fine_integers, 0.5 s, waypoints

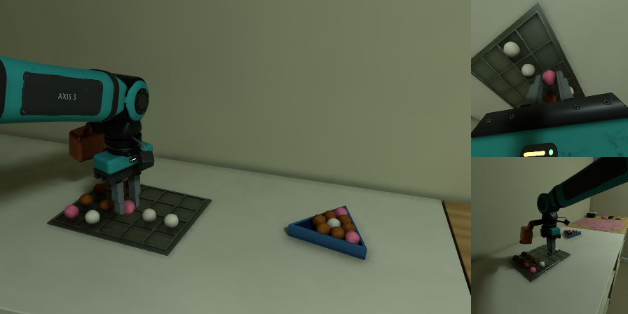R 730 179 64, 0 0 -100, -100 5 0, 27. Camera 166 -444 558, 76 50 -42, 56 -82 5
72954,17924,6376,21669,-22731,-9,2741

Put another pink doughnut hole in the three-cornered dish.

84631,1010,7767,25435,-18504,-27,2706
